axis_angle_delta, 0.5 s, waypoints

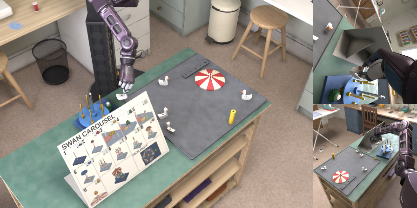R 102 -718 997, -34 -10 -93, 29 -96 0, 5, tips 13 26 105, 13 50 106, 5 37 56, -8 35 50, -18 34 45. Base. Camera 261 -1897 2197, -1 68 -74, 100 2 0

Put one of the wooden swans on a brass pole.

position: -12.4 -8.1 4.3; rotation: -0.03 0.05 -1.00 16.8; gripper: 0.0; thumb: 0.1 0.9 -0.2; index: 0.1 -0.9 -0.3; middle: 0.0 0.0 0.1; ring: 0.0 -0.1 0.1; little: 0.0 0.0 0.0
base: 0.0 0.0 0.0
